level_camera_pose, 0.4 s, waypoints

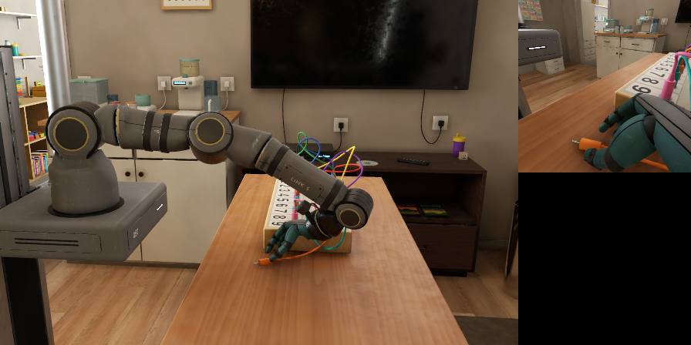R 25 439 957, -68 72 -14, -20 0 98, 16, tips 13 19 104, 13 59 105, 6 37 62. Base. Camera 465, 0 26 97, 100 0 0
R506610489432572486480500598016t500500500i500500500m500500500 B500500500

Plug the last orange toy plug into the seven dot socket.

R505614489432572486480500598016
